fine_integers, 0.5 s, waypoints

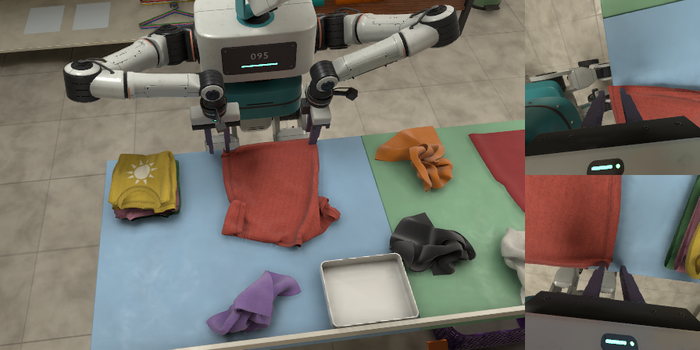R 268 -135 25, -6 0 -100, 0 -100 0, 35. L 253 140 25, -12 -3 -99, 99 0 -12, 35. Base. Camera 1194 -113 1115, -60 7 -80, 12 99 -1
26822,-13520,2501,-31391,-15,939,3506,25318,13965,2483,-21715,-21716,1674,3464,0,0,0

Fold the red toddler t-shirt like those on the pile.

29134,-13729,10618,-31384,-11,337,3506,28077,15229,10420,-25390,-17896,1068,3464,0,-4,0
